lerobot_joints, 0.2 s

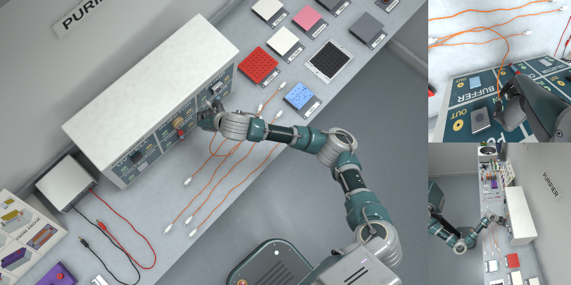R joints 51 33 -47 96 33 -81 -89, 669 -162 197, 81 -43 -40, -6 61 -79, 2, tips 18 34 107, 18 58 109, 6 45 63, -11 43 56, -22 42 51. Torso joints 795. Base. Camera 292 161 1483, 20 -19 -96, -66 -76 1
{"j1.pos": 50.6, "j2.pos": 32.6, "j3.pos": -47.3, "j4.pos": 96.2, "j5.pos": 32.6, "j6.pos": -80.5, "j7.pos": -88.7, "grip.pos": 2, "thumb_x.pos": 18.3, "thumb_y.pos": 34.4, "thumb_z.pos": 106.7, "index_x.pos": 18.2, "index_y.pos": 58.1, "index_z.pos": 108.7, "middle_x.pos": 6.4, "middle_y.pos": 44.9, "middle_z.pos": 62.6, "ring_x.pos": -10.6, "ring_y.pos": 42.6, "ring_z.pos": 56.3, "little_x.pos": -22.4, "little_y.pos": 41.9, "little_z.pos": 50.9, "t1.pos": 795.5, "forward.pos": 0.0, "left.pos": 0.0, "turn_left.pos": 0.0}

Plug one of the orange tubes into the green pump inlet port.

{"j1.pos": 50.6, "j2.pos": 32.6, "j3.pos": -47.3, "j4.pos": 96.2, "j5.pos": 32.6, "j6.pos": -80.5, "j7.pos": -88.7, "grip.pos": 0, "thumb_x.pos": 21.2, "thumb_y.pos": 59.1, "thumb_z.pos": 88.4, "index_x.pos": 24.3, "index_y.pos": 34.0, "index_z.pos": 90.0, "middle_x.pos": 6.4, "middle_y.pos": 44.9, "middle_z.pos": 62.5, "ring_x.pos": -10.7, "ring_y.pos": 42.7, "ring_z.pos": 56.2, "little_x.pos": -22.1, "little_y.pos": 41.9, "little_z.pos": 50.8, "t1.pos": 795.5, "forward.pos": 0.2, "left.pos": 0.1, "turn_left.pos": 0.0}
